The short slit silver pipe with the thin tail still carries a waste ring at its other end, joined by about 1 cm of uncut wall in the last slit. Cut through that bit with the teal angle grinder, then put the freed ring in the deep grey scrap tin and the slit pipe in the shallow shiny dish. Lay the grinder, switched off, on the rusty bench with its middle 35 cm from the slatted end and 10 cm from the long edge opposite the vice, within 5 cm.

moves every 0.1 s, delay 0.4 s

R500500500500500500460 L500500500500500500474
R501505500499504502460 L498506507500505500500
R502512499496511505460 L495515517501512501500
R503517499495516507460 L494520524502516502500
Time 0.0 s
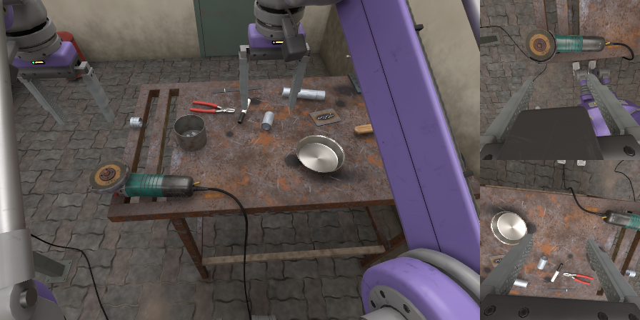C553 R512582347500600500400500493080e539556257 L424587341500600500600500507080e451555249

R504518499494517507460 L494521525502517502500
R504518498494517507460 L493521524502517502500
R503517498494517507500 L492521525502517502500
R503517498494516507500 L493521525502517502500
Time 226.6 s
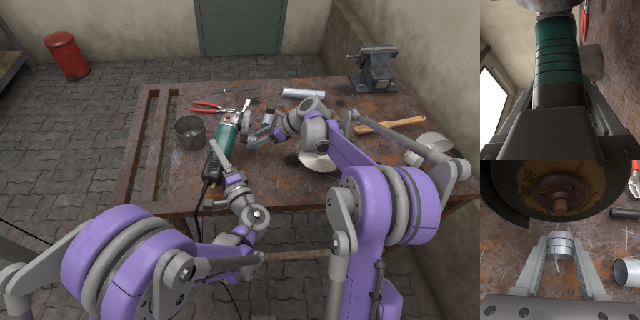C553 R507663392432571518528502596035e545573290 L479641367455499589497600499059e473565269

hold
hold
hold
L502498498502501499500
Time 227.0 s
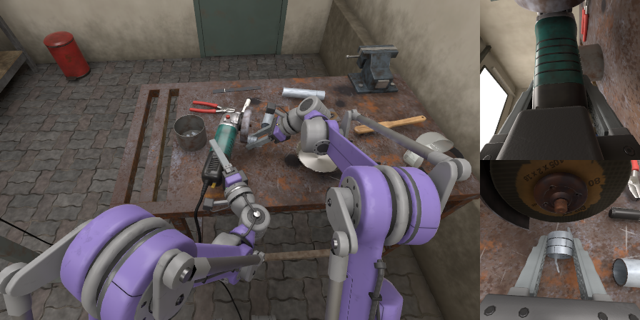C553 R507663392432571518528502596035e545573290 L479641367455499589497600499059e473565269

L503499497502502499500
L504501496502503499500
L504503497502503498500
L503503498
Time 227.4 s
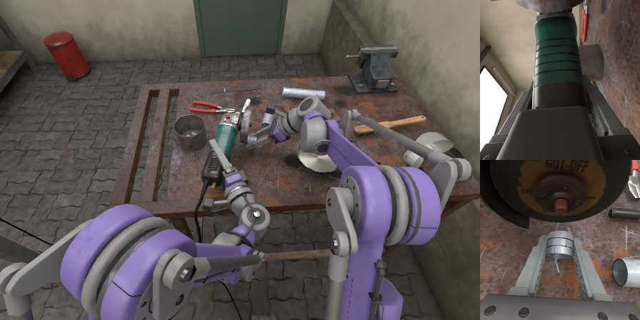C553 R507663392432571518528502596035e545573290 L479641367455499589497600499059e473565269

L501502500
L500501500
L499501500
hold
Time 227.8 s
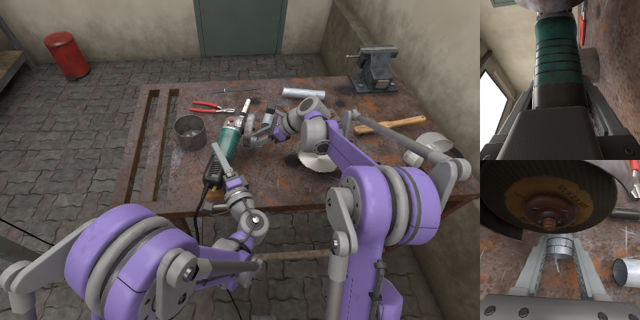C553 R507663392432571518528502596035e545573290 L481642366459499591497600500059e474565269

L500499499
hold
L500498499
hold
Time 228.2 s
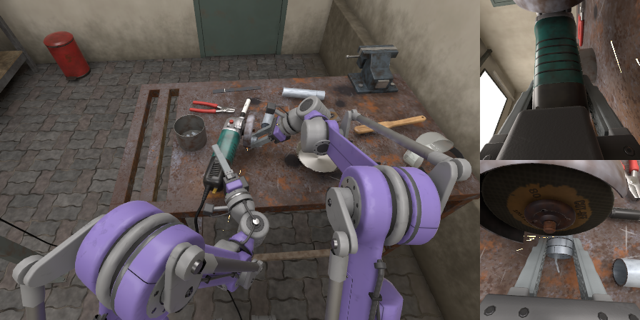C553 R507663392432571518527502596036e545573290 L481644366459499591498600500059e475566270

hold
L500498499
hold
L500498499
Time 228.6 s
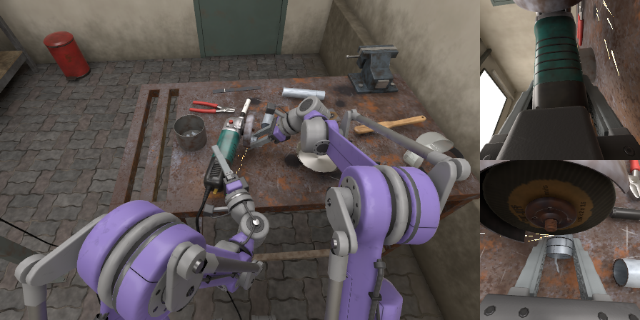C553 R507664392432571517527502596035e545573290 L481644365459499591498600500060e475567271

hold
R500504501 L500498499
hold
R500504501 L500498499
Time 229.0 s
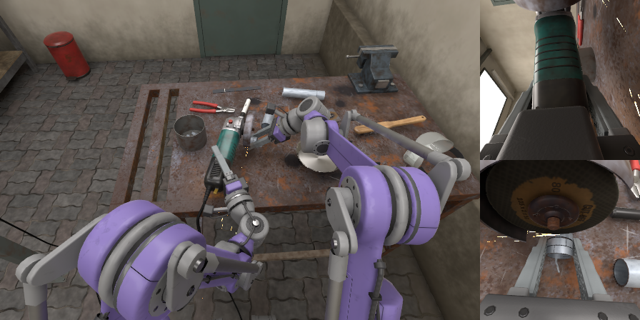C553 R507664392432571518527502596036e545573290 L480644365459499591498600500059e475567271

hold
L500499499
L500498499
L500493499
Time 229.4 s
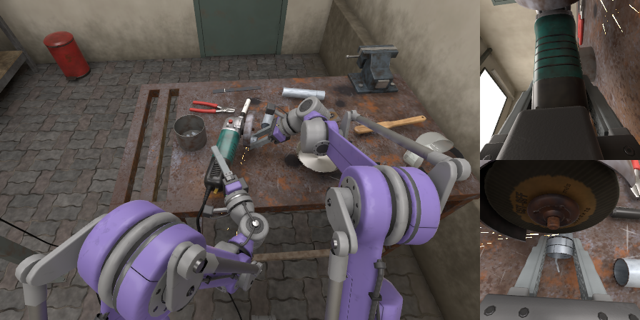C553 R507664392432571518527502596036e545573290 L480644365459499591498600501059e475567271

L499488499
L497489500
L495492501
hold
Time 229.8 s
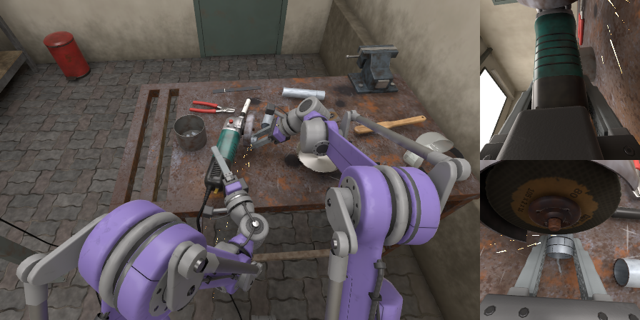C553 R507664392433572518527502596036e544573289 L480644364459499591498600501059e475567271

hold
hold
hold
hold
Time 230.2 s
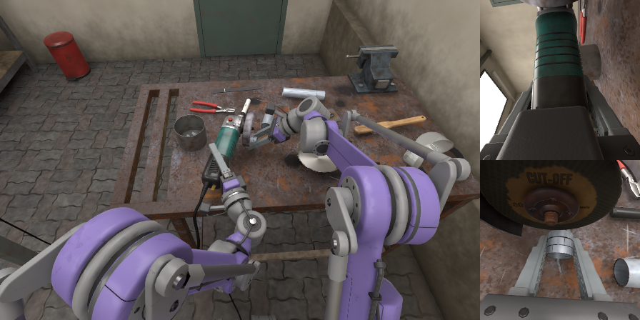C553 R507664392433572518528502596035e545573290 L479641365459500591497600499059e472564267

hold
hold
hold
hold
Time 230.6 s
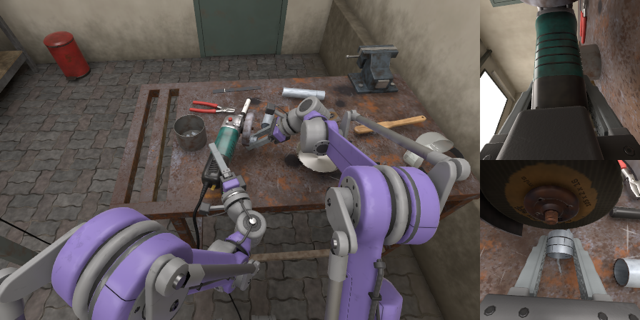C553 R507664392432572518528502596035e544573290 L479641364459500591497600499059e472564267

hold
hold
hold
hold
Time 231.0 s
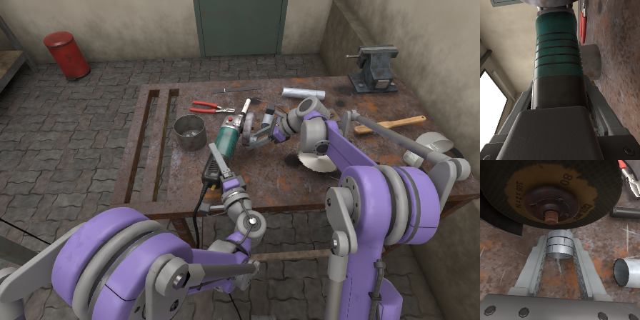C553 R507664392432572518528502596035e544573290 L479641364459500591497600499059e472564267

hold
hold
hold
hold
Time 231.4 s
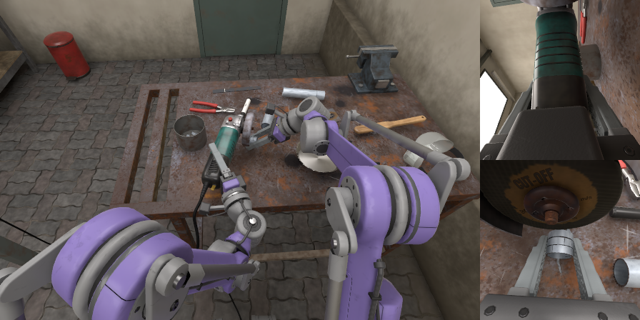C553 R507664392432572518528502596035e545573290 L479641364459500591497600499059e472564267

hold
hold
hold
hold
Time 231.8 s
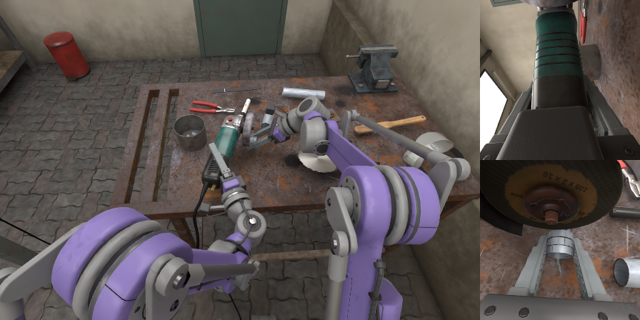C553 R507664392432572518528502596035e545573290 L479641364459500591497600499059e472564267

hold
hold
hold
hold
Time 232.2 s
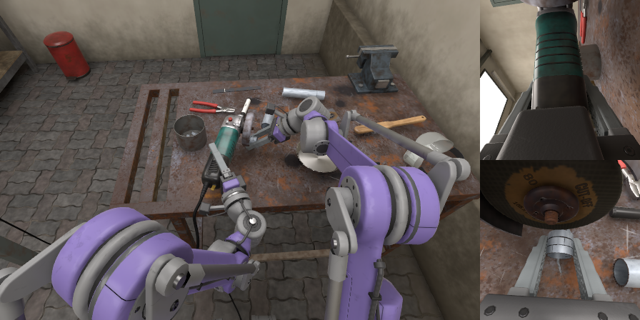C553 R507664392432572518528502596035e545573290 L479641364459500591497600499059e472564267

hold
hold
hold
hold
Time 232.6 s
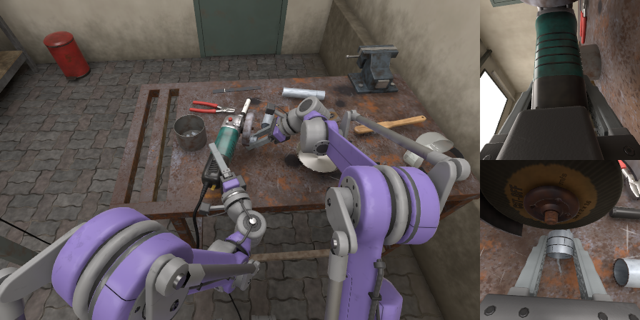C553 R507664392432572518528502596035e545573290 L479641364459500591497600499059e472564267

hold
hold
L499498499500500491500
L498500499498501483500
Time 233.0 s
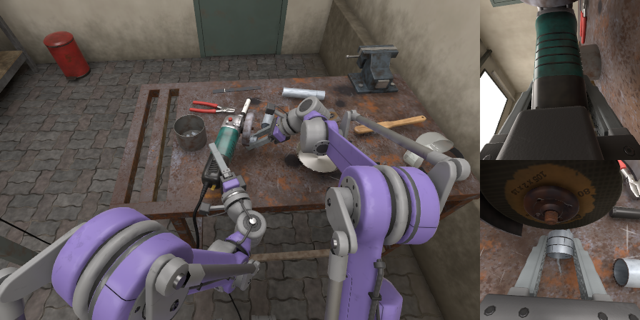C553 R507664392432572518528502596035e545573290 L479641364459500591497600499059e472564267

L498501498497501480500
L498501497497501480500
L499502497497501481500
L499503497497500481500
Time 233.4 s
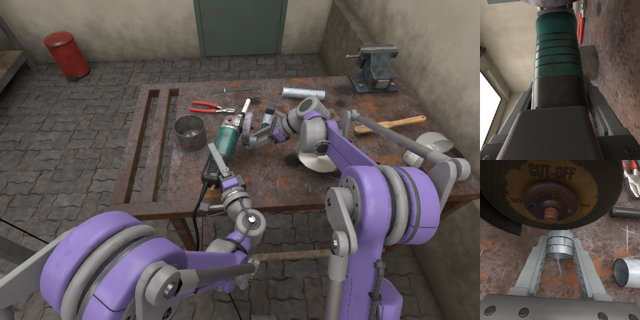C554 R512667392432572518527502596035e550576290 L484645364459505591505600497059e477566266

L500503498497500480500
L500503498497500480500
L500503497498501480500
L501504497498501481500
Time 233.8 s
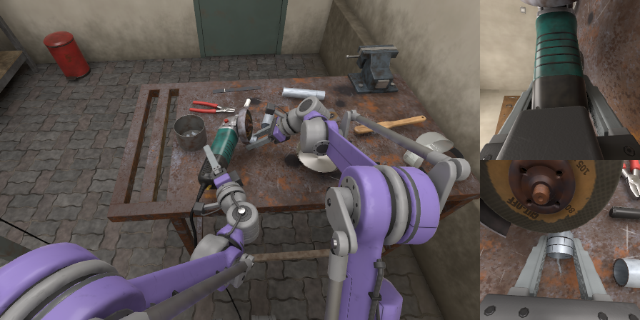C553 R507664392432572518528502596035e545573290 L478644363464523590532594489059e464558256

L501505497497500481500
L501505497497500480500
L501505496498500480500
L501506496498500481500
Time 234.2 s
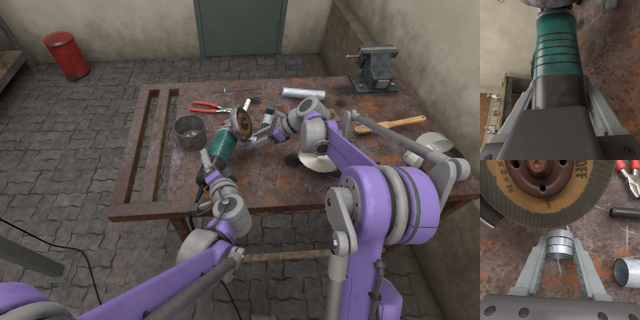C553 R507664392433572518528502596035e544573290 L478647362475541588559578480059e457554246

R500501499 L501507497497501481500
R500500498500500499510 L502507497497501480500
R500499498500500500507 L501506496498500480500
R500498498501500500500 L501506496498499481500
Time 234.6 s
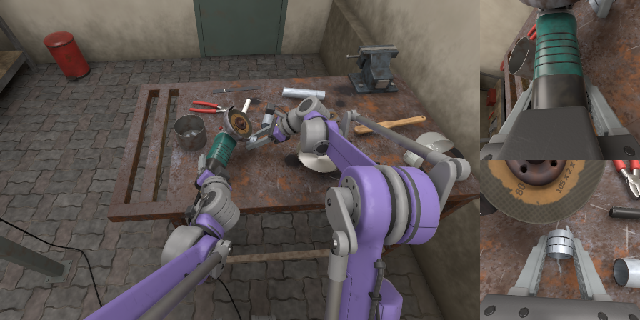C553 R507664392433572518528502596035e545573290 L478652361488554583578557475059e455553240

R500496499507500498500 L502507496498499481500
R500495500513500496460 L502508496498500481500
R500496500510500497460 L501508496498500480500
R500498499504500499490 L501508496498500482500
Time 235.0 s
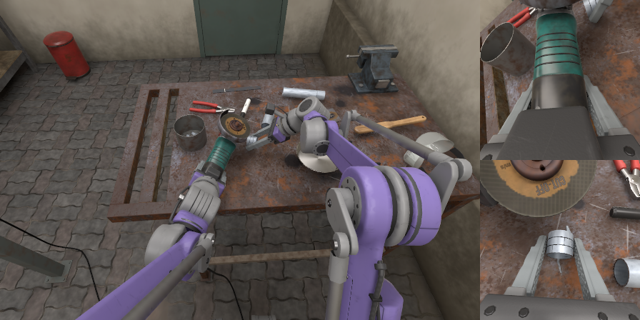C553 R507663392433572518528501596044e544572288 L479656359505562578590531470059e454553238

R500499500501500500490 L501506497500500489500
R500499500499500500490 L500502498
R500499499493500502500 L500499498
R500500498487500504500 L501500500500499500511
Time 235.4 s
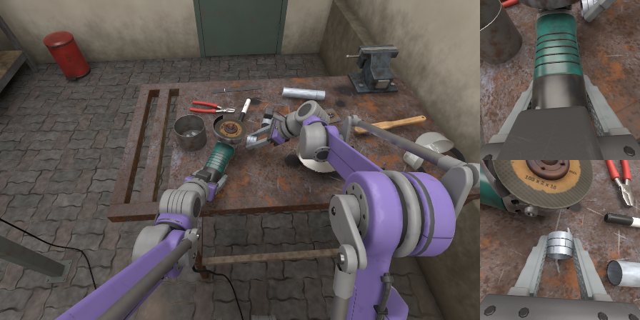C553 R507662392436571527527488595035e544569285 L480661359521564574595506469059e455554241

R500502499490500503500
R500503500 L501500500500500500500
R500504500 L501500503499501501500
R500503500 L502499508497500501500
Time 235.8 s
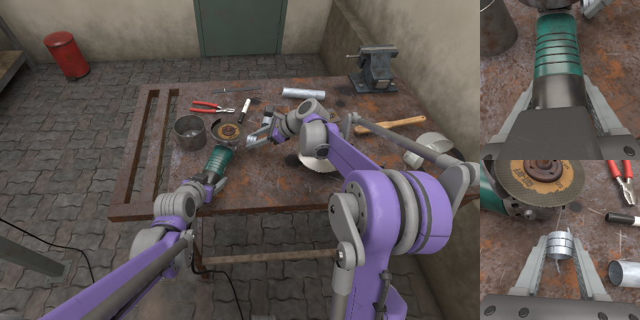C553 R507662392434572520528498596035e544571287 L480663358524564573595500469063e455554245

R500503500 L504500512
L505500514500500500500
L503500511504500499500
L502500506507500498500
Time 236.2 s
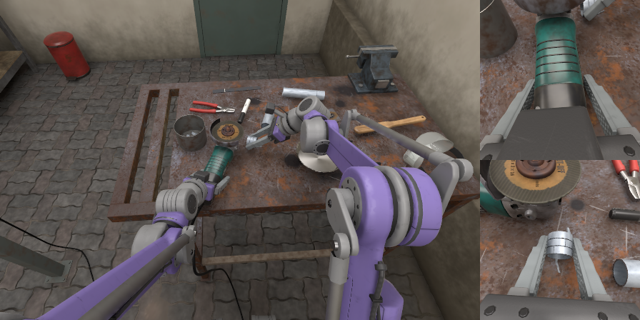C553 R507663392433572518528501596035e544573289 L480663360523566572595500469070e455554245

L501500503506500498500
hold
hold
L500500500500500500460
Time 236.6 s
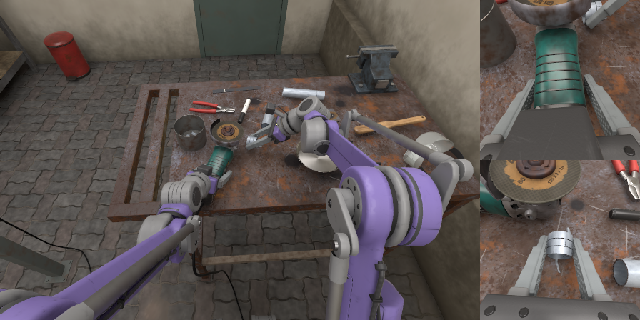C554 R512666392432571518528502596035e550576289 L487666365524562575595500469070e461559250

L500500500500500500460
L500500500500500500460
L500500500499500500460
L500500500499500500490
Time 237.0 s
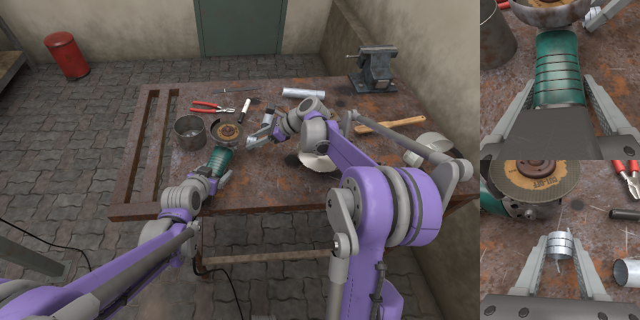C553 R506663392432571518528502596035e544573289 L482663365525560576595500469070e456556251

L500500500500500500490
L500500500500500500490
hold
hold
